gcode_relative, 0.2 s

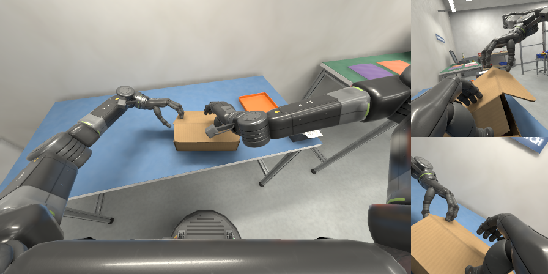R 445 -19 1004, 31 31 -90, 89 25 39, 62, tips 15 9 124, 21 86 125, 4 86 125, -12 86 122, -27 88 109. L 505 136 947, -40 -58 -71, -29 82 -50, 56, tips 15 -11 124, 21 -83 125, 4 -81 125, -12 -83 121, -28 -85 110. Base. Head 0 52. Camera 82 1 1392, 60 0 -80, 0 -100 0

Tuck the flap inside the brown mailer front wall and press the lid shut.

T1 G91 G1 X-3.7 Y7.2 Z-4.2 A-0.9 B-0.1 C-1.5 S62.1
T2 G91 G1 X0.0 Y0.9 Z-0.6 A-0.2 B0.1 C0.0 S54.4
